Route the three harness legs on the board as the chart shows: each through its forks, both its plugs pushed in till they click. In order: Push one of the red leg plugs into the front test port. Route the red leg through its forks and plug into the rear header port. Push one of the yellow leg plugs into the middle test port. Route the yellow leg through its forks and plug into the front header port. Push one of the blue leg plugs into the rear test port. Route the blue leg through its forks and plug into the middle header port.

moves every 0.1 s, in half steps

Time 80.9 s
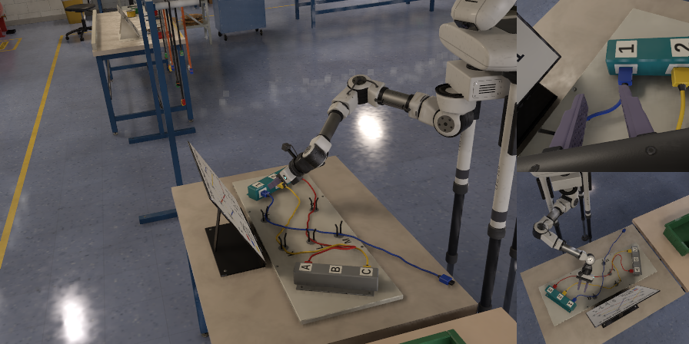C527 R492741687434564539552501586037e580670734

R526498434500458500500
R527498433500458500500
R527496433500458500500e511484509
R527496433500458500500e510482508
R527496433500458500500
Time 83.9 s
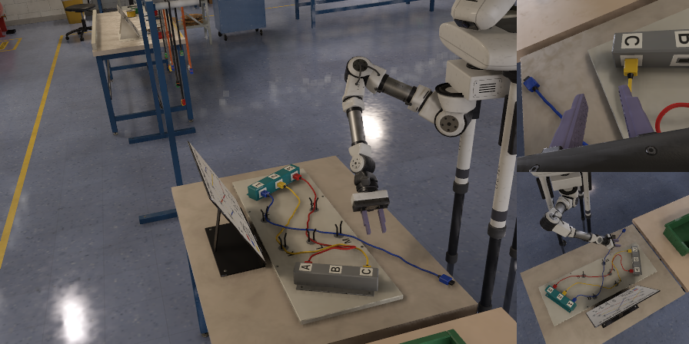C527 R576741596511560421401502488037e575647713

R586506456497458499500
R586506456498458501500
R587506458498458501500
R586506459497458499500
R584508460497460499500
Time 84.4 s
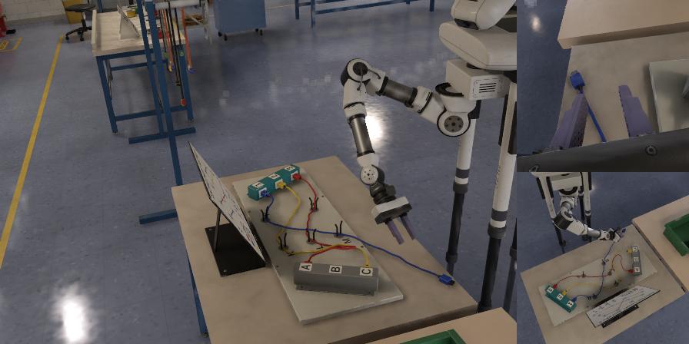C527 R598743586538558428412501453037e570644692

R580512461497460499500e491502412
R572518464498460501500e492510414
R556534469500474500500e487530431
R543548474500488500500
R529562478
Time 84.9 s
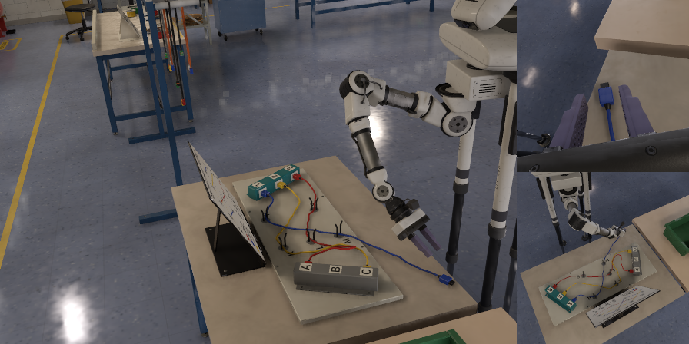C527 R615749577556557440427500432037e567649673

R518566480
R509546489
R505518497
hold
hold
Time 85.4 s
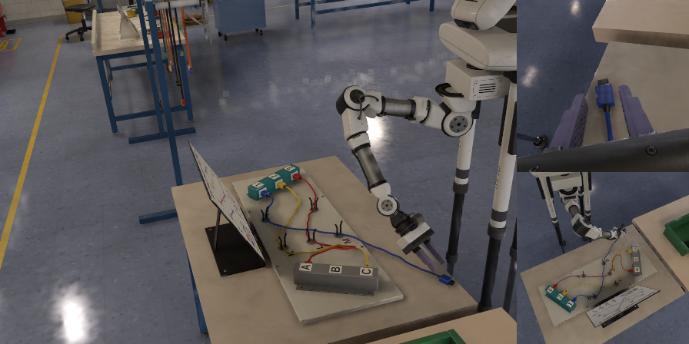C527 R617758575556557440427500432037e564659670

hold
hold
R509518492
R518534483500502500500
R523546480
R519542482500502500500
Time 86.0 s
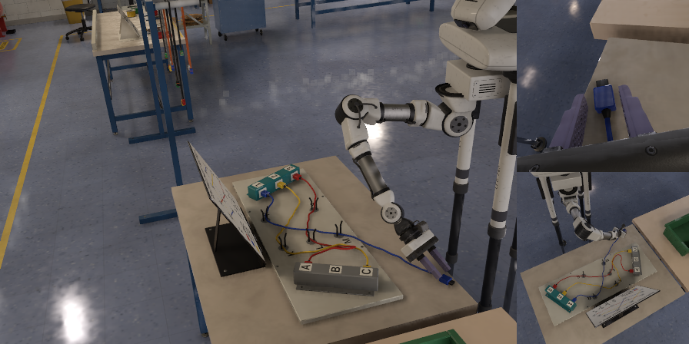C527 R621765572555557440426500432037e563666668

R514526488500502500500
R507510496
hold
R498500501500500500463
hold
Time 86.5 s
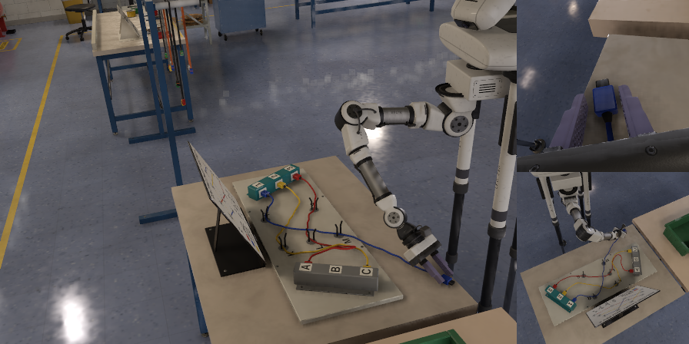C527 R622767571555557439426500433037e562671666

hold
hold
hold
hold
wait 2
R494470499500502500500
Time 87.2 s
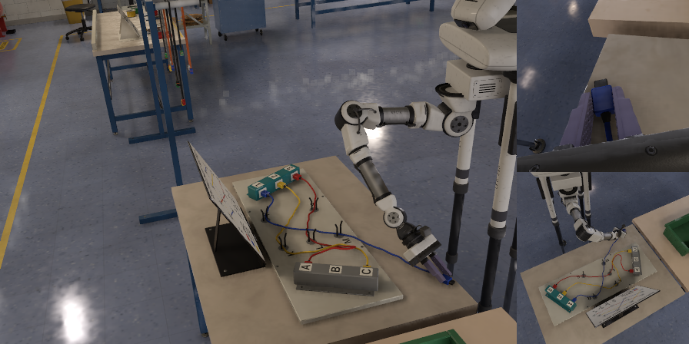C527 R622767571555557439426500433023e562671666

R483442500500506500500
R456434499500518500500
R430446499500530500500
R412454499500536500500
R405456499500538500500
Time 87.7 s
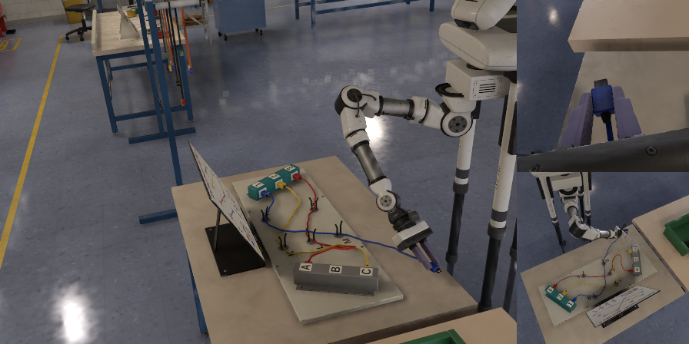C527 R609754570543558431415500447023e563660677

R406458501498538501500
R405458502498538501500
R405456502500538500500
R402456501500540500500
R404458504500540500500
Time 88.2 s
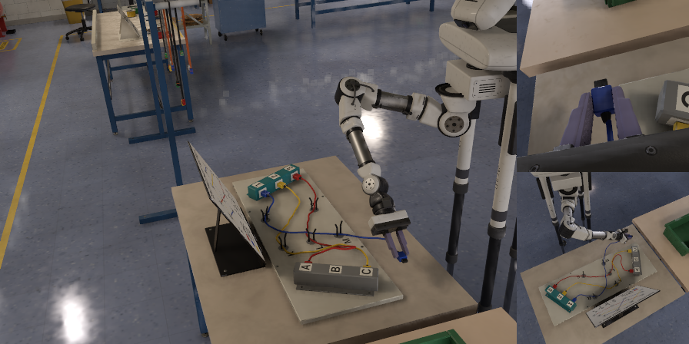C527 R585743570518558420402500478023e565659693

R405464509498538501500
R406472522498536501500e508520555
R408484535500532500500e511514555
R411496550500530500500e514514560
R413508561500526500500
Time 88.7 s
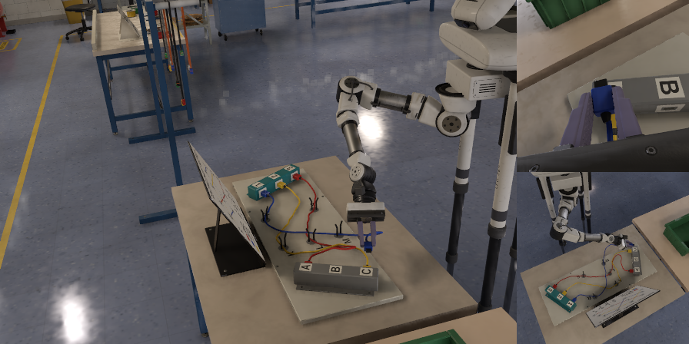C527 R561737577493557418400500509023e567663707

R423526557500522500500
R432544546500516500500
R447564526
R457576515
R469574504
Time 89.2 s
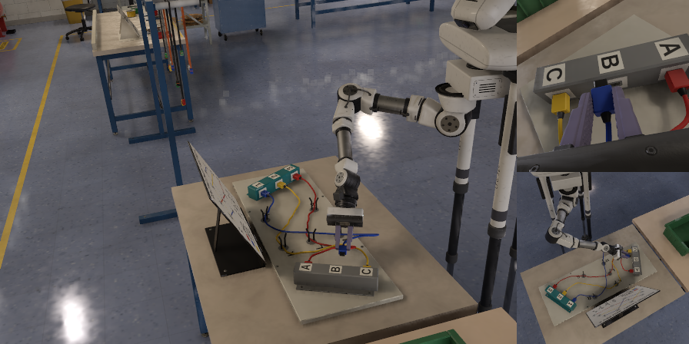C527 R545749587484557420402500520023e568673714

R476562504
R487538502
hold
R498502501
hold
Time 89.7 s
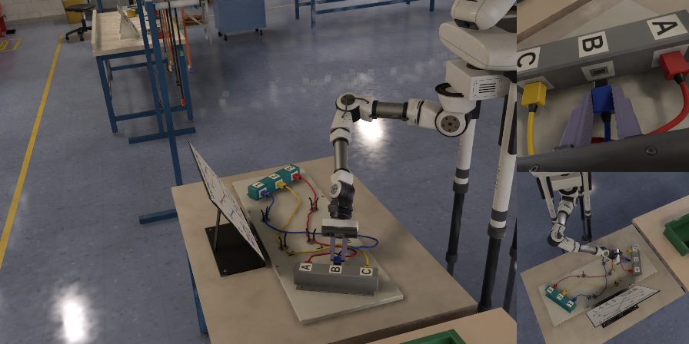C527 R542758587484557420402500520023e567680713

hold
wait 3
R499500491
R499500484
R498502479
R497502481e493504483
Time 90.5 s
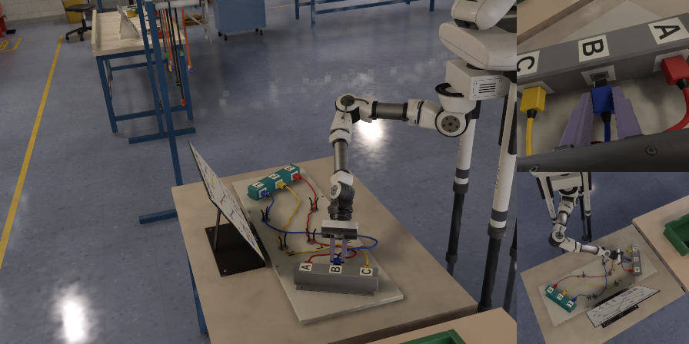C527 R541758585484557420402500520023e566681711

R497504485e494504485
R499506491e494506492
R500508493e497506492
R500506493
R498502487
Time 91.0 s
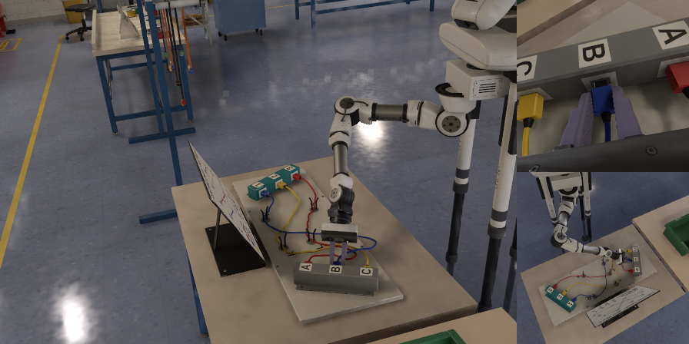C527 R541759582484557419402500520023e565682709

R497500481
R495500475
R494500473
R495500475
R496500483
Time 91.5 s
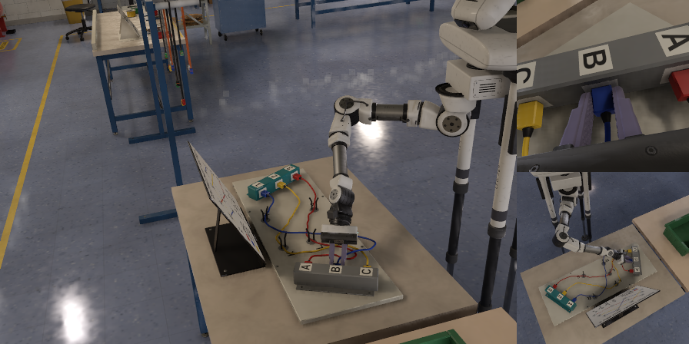C527 R541759580484558420402501520023e564681705

R497500495
R501500504
R501500504
hold
R501500502
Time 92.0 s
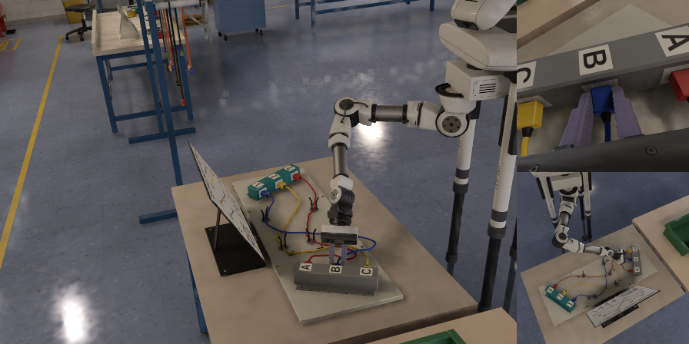C527 R541759580484557420402500520023e565682706

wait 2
R501500502500500500514
R500500500
hold
R499494503
R503464512
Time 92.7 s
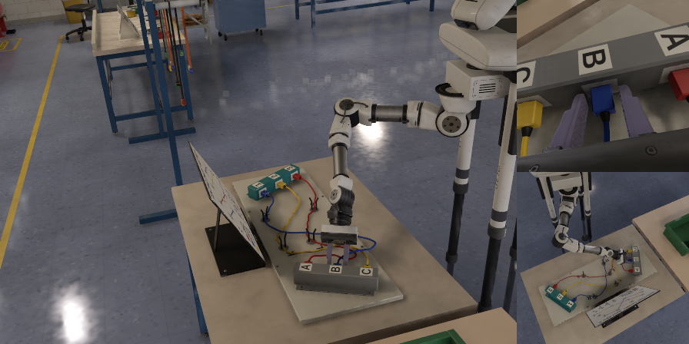C527 R541758580483557420402500520037e565682707

R506430523
R516412528
R526418524e521414520
R547432512
R565442500502498499500
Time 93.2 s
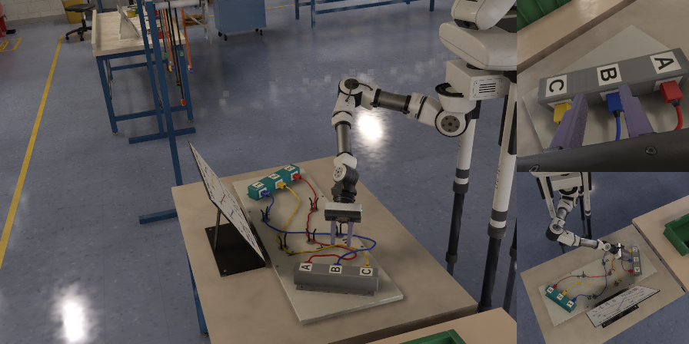C527 R546740585483557420402500520037e569664712

R584452492503496498500
R592456486504496499500e506484506
R598460484504496499500e502496499
R598460484e499496496
R598460484502496499500
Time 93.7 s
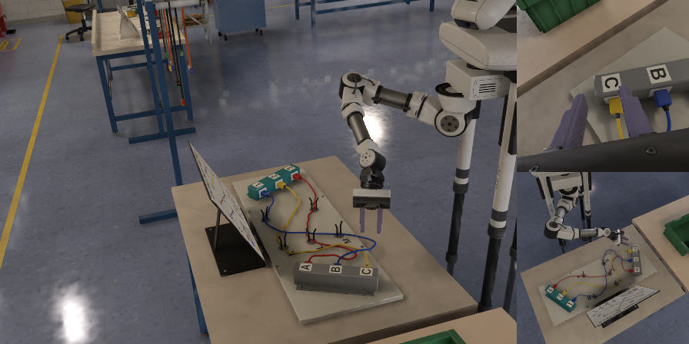C527 R569729583486560421402500518037e570662714

R598458484503496501500
R600458483504496499500e491486472
R593462483e491478462
R560476489502496499500e495484475
R524492496500498500500e498494489
